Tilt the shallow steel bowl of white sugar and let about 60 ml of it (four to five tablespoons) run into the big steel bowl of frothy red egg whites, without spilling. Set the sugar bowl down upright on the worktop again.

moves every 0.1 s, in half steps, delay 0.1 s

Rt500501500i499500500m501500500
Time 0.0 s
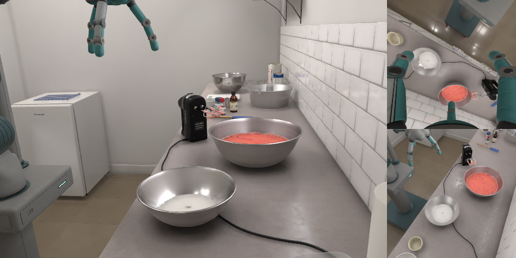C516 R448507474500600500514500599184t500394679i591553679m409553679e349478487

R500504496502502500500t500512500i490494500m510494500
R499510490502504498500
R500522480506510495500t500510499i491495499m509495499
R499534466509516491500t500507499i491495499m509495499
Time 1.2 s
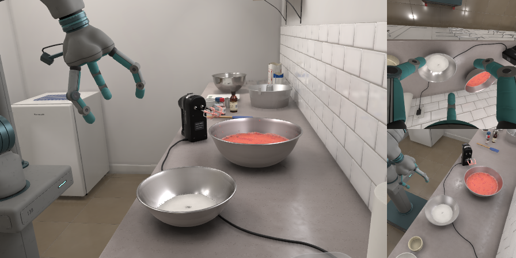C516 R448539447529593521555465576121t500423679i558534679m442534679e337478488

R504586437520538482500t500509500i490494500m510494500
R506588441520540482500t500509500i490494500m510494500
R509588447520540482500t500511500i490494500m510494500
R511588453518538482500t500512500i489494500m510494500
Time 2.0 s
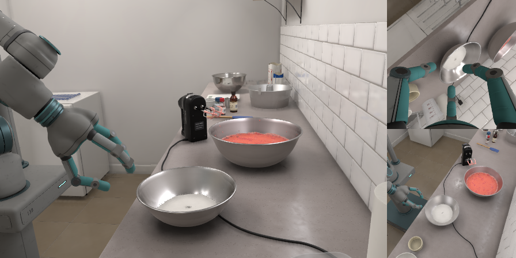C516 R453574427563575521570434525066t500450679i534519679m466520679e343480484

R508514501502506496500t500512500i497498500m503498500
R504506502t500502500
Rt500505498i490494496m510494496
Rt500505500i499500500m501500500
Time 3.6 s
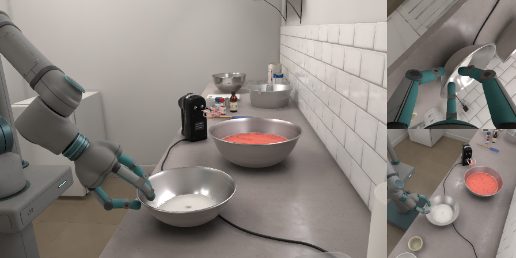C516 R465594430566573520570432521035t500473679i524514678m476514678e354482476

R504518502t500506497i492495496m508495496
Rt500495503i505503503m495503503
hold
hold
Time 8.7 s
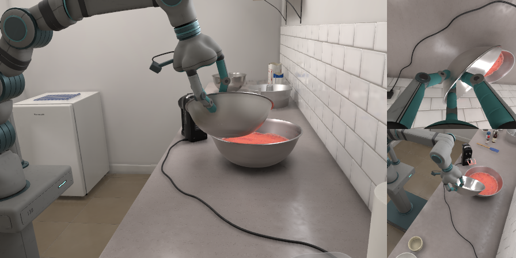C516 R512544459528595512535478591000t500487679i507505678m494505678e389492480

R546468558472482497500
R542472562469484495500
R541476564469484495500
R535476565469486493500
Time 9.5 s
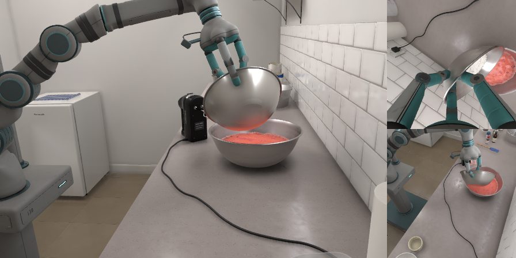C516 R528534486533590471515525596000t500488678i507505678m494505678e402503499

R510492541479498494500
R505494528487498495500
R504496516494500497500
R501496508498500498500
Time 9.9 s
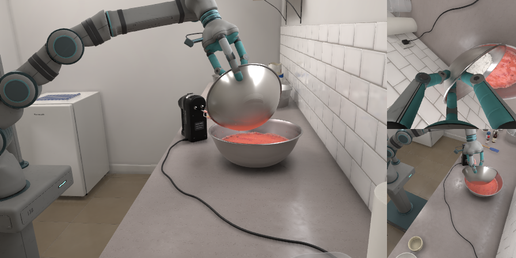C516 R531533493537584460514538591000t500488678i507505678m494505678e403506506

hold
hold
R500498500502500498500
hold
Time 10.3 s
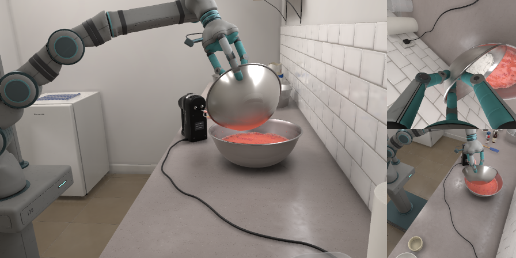C516 R531533494537583459514539591000t500488678i507505678m494505678e403506506

hold
hold
hold
hold
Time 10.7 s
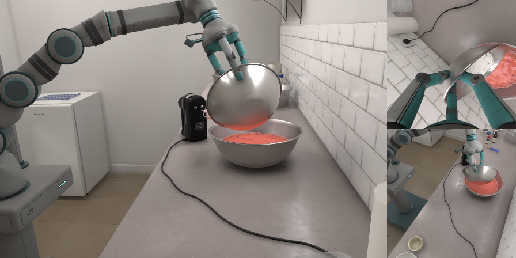C516 R531533494537583459514538591000t500488678i507505678m494505678e403505506

hold
hold
hold
hold
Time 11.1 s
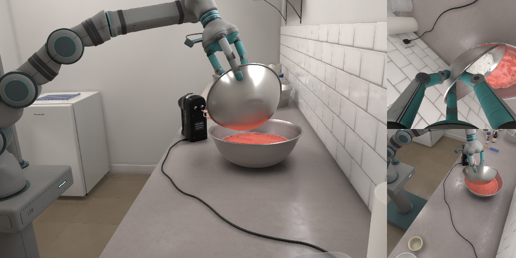C516 R531533494537583459514538591000t500488678i507505678m494505678e403505506

hold
R498496502498500498500
R499496508496500498500
R500496516492500497500
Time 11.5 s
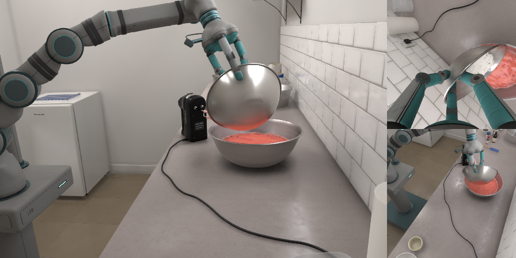C516 R531532494537583458514540591000t500488678i507505678m494505678e402505506

R498496522485500495500
R497494528481500496500
R495494533479500494500
R495496535477500494500m526483478
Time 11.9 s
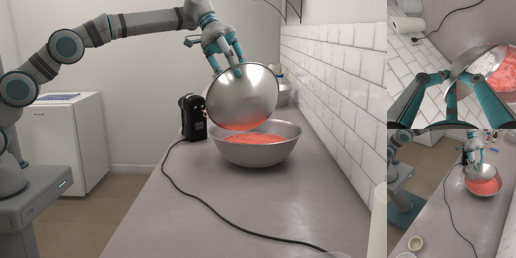C516 R530532499539576448515550585000t500488678i507505678m494505678e402506510

R497496534477500494500
R499496532477500494500
R499490528477500494500
R499492528477500494500
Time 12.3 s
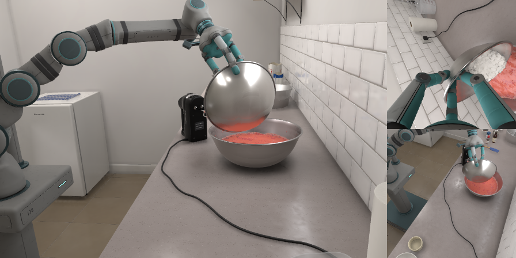C516 R530531506542564436517564575000t500488678i507504678m494505678e401507515

R501494526478500496500t500522486
R500496522480500496500
R500496518483500496500
R499496514487500495500
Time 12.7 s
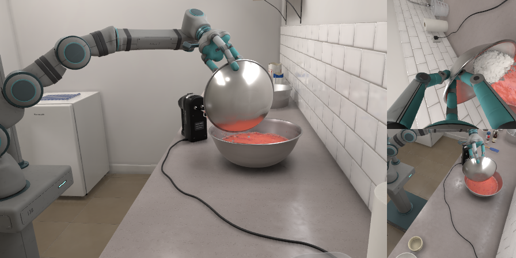C516 R530529511543552426519574564000t500488678i507504678m494506678e402511519

R499498508
R498498504498500498500
hold
R500498500498500500500
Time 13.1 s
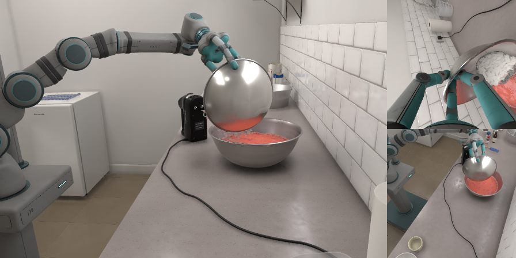C516 R530529513544548424520577560000t500488678i507504678m494505678e402512521

hold
hold
hold
hold
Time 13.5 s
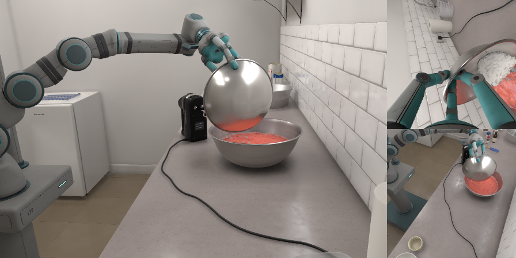C516 R530529512544548424520578560000t500488678i507504678m494505678e402512521

hold
hold
hold
hold
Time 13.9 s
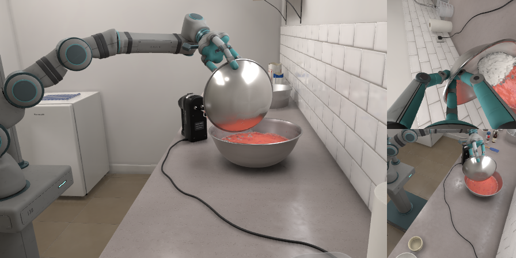C516 R530529512544548424520578560000t500488678i507504678m494505678e402512521

hold
hold
hold
hold
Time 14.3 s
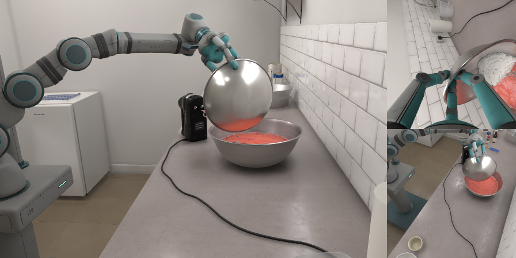C516 R530529512544548424520578560000t500488678i507504678m494505678e402512521

hold
hold
hold
hold
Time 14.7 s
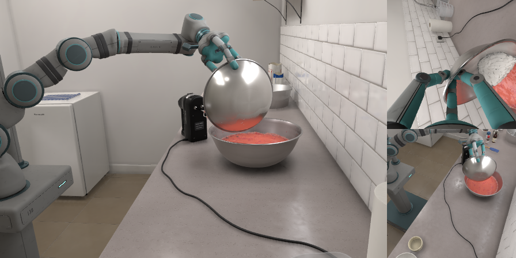C516 R530529512544548424520578560000t500488678i507504678m494505678e402512521

hold
hold
hold
hold
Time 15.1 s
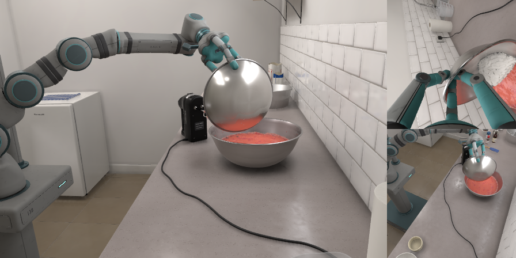C516 R530529512544548424520578560000t500488678i507504678m494505678e402512521

hold
hold
hold
hold
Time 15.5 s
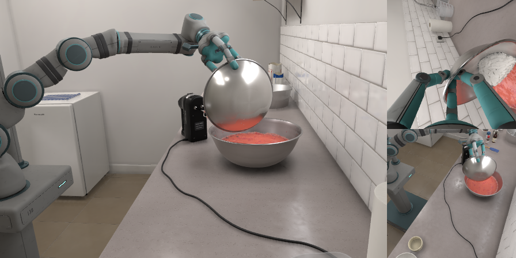C516 R530529512544548424520578560000t500488678i507504678m494505678e402512521

hold
hold
hold
R500498496504500500500
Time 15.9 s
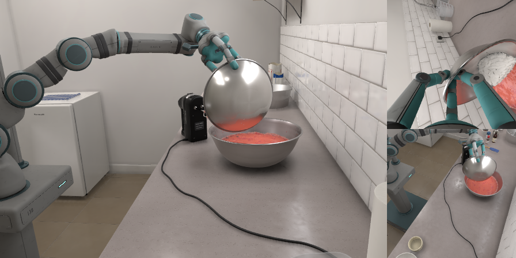C516 R530529512544548424520578560000t500488678i507504678m494505678e402512521

R501498490508500501500
R504500481514500503500
R506502475520500502500
R503502472522500504500
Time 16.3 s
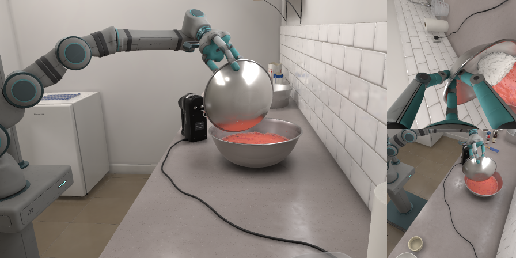C516 R531530509543554428519573566000t500488678i507504678m494505678e402511520

R499502474522500504500
R500502480518500502500
R499498490510500501500
R500498498m525483478
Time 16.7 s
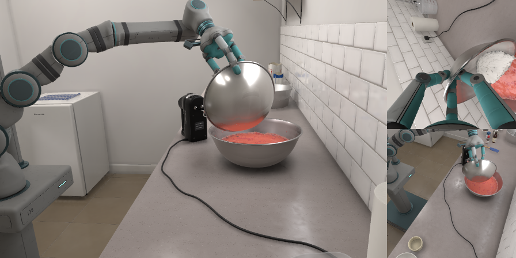C516 R531531505542565437517563576000t500488678i507504678m494506678e401508515

R499496506496500498500
R499494512490500497500
R500494518486500497500
R500494524481500496500
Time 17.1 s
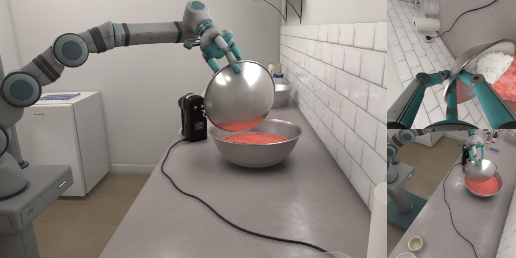C516 R531530506542562434518566573000t500488678i507504678m494506678e402509516

R499494526477500494500
R498496522480500496500
R498498520481500496500
R500496516487500495500
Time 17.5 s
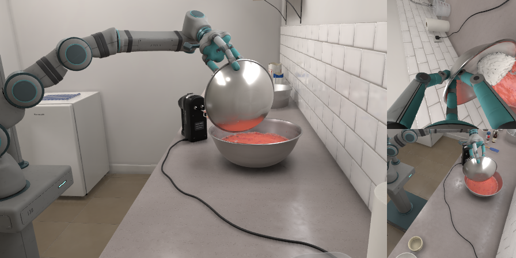C516 R531529511543550425519576562000t500488678i507504678m494506678e402512520

R499498508492500497500
R498496502
hold
R500496500
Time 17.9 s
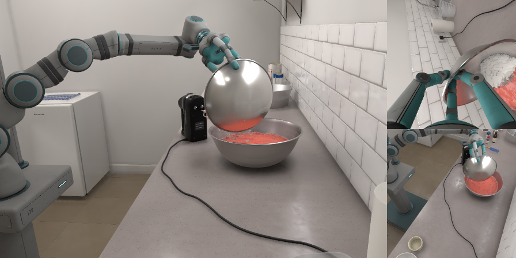C516 R531529513544545422521579558000t500488678i507504678m494505678e402513522

hold
hold
hold
hold
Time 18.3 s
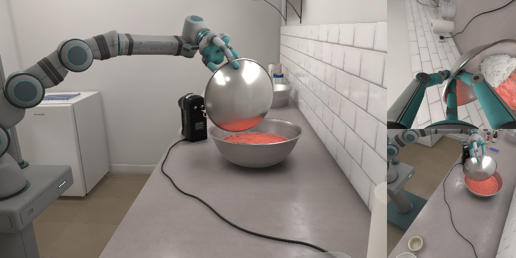C516 R531529513544545422521579558000t500488678i507504678m494505678e402513522

hold
hold
hold
hold
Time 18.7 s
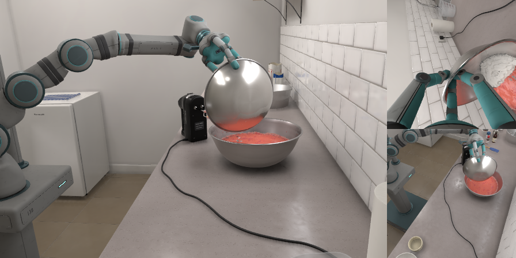C516 R531529513544545422521579558000t500488678i507504678m494505678e402513522

hold
hold
hold
hold
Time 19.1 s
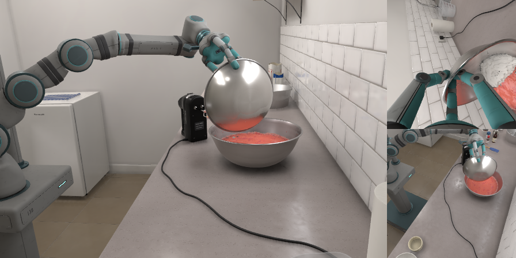C516 R531529513544545422521579558000t500488678i507504678m494505678e402513522

hold
hold
hold
hold
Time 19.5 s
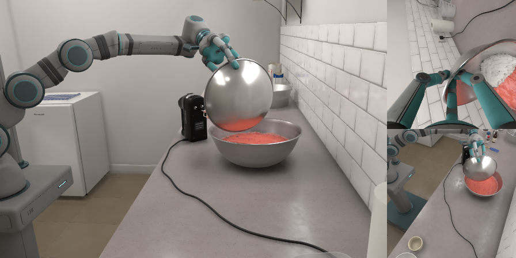C516 R531529513544545422521579558000t500488678i507504678m494505678e402513522

hold
hold
hold
hold
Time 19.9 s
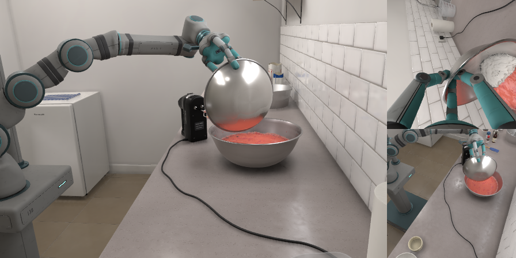C516 R531529513544545423521579558000t500488678i507504678m494505678e402513522

R500498496504500500500
R501498492508500501500
R502498484514500503500
R502502476520500504500
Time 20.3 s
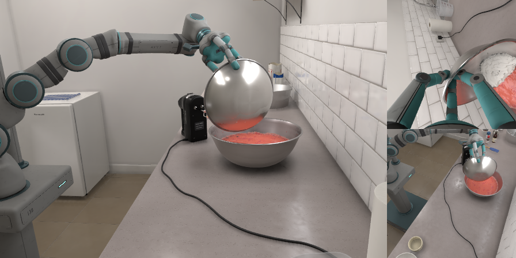C516 R531529512544549425520577561000t500488678i507504678m494505678e402513521

R500502464527500505500
R500504460533500507500
R501504454537500506500
R503502451537500506500
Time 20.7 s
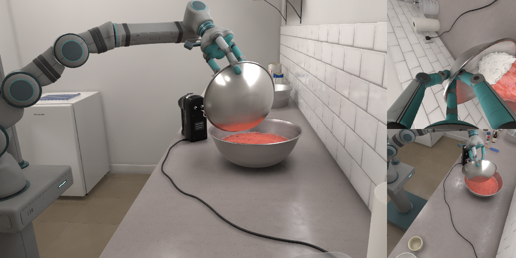C516 R531531504541566437517562576000t500488678i507504678m494506678e402509516

R505500451537500506500
R503502449537500506500
R492498442537500506500
R480496436537502506500
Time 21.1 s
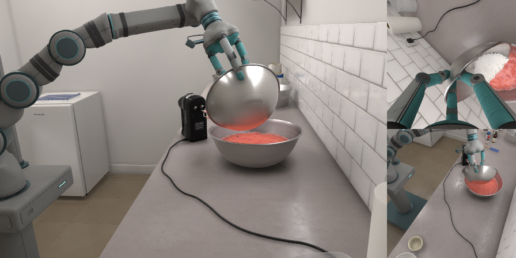C516 R532533493537582458515540591000t500488678i507504678m494506678e403507508

R471498432537504506500
R465502431537506506500
R461506431537508506500
R459510432535512505500
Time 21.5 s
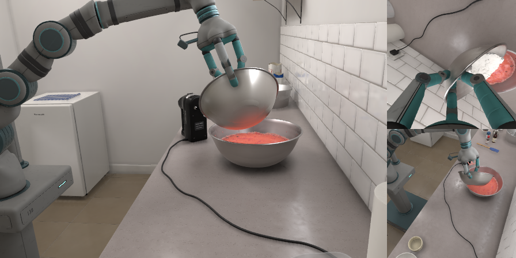C516 R525534479532593481517515597000t500488678i507505678m494506678e400500496

R457514434534514503500
R454516438534516503500
R452518440532518503500
R450520443532520501500
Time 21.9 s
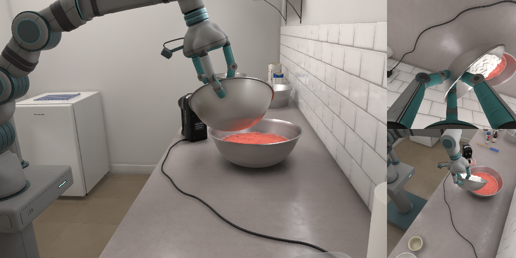C516 R515538465530596501528490596000t500488678i507505678m494506678e392494486

R448524445532520499500
R447526449530522499500
R447530453530524497500
R445532455528524495500
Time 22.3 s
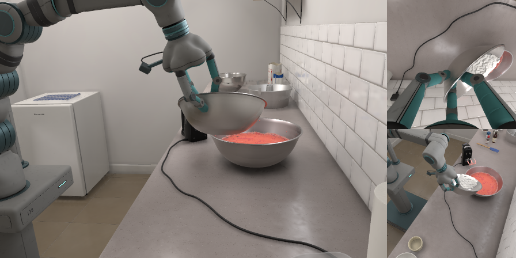C516 R503545454532593517543469585000t500488678i507505678m494506678e382489479

R444532459528524495500
R446536461525526493500
R446538463523528494500
R447540467523528492500m526484478
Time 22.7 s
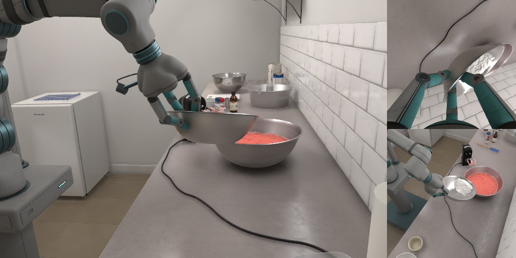C516 R492553446541587527556452568000t500488678i507505678m494505678e370484476

R447542471523528490500
R449546471521528490500
R449550473517530490500
R449556475515530488500
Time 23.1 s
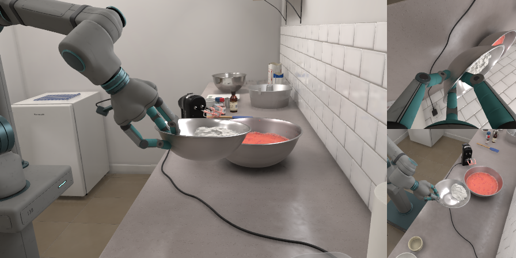C516 R481563439553579530565439546000t500488678i507505678m494506678e360482477

R451562475513532487500
R453572476509532489500
R458580478503530494500
R464584479500524496500
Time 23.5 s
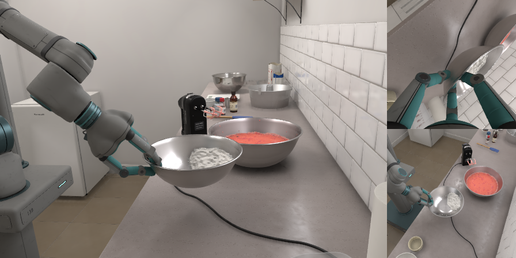C516 R471578434565573521568431525000t500488678i507505678m494505678e351481480

R476574482500514498500e513500489
R487558489
R493540495502502498500t500523486
R498526498
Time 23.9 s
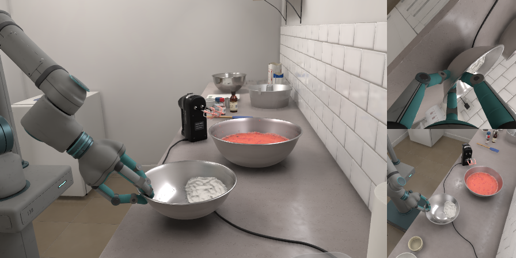C516 R466594430567573515570431519000t500488678i507505678m494506678e353482478

R500516500
R498510500m525483478
hold
R500500500
